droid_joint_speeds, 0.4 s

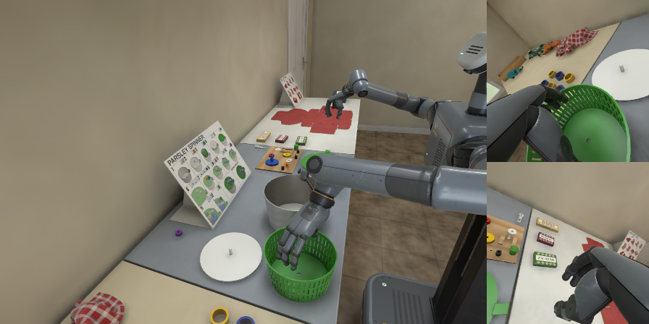R joints -2 76 18 125 56 -91 56, 495 -454 191, 0 0 -100, 86 -50 0, 36, tips 17 21 124, 26 73 125, 6 73 125, -13 40 66. L joints 81 106 -85 114 -113 79 -87, 486 427 107, 1 -1 -100, -47 -89 0, 96, tips 17 18 119, 30 -111 121, 6 -112 122, -18 -112 118. Torso joints 591. Base. Camera 386 961 662, 37 -80 -47, -92 -38 -7

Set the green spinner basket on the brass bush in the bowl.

[0.00, 0.00, 0.01, 0.00, 0.00, 0.00, 0.00, 0.62, 0.000, 0.000, 0.000, 0.000, 0.000, 0.000, 0.000, 0.000, 0.000, 0.000, 0.000, 0.000, -0.21, -0.15, -0.09, -0.05, -0.18, -0.21, 0.18, 0.00, 0.000, 0.000, 0.000, 0.000, 0.000, 0.000, 0.000, 0.000, 0.000, 0.000, 0.000, 0.000, 0.000, 0.000, 0.000, 0.000]
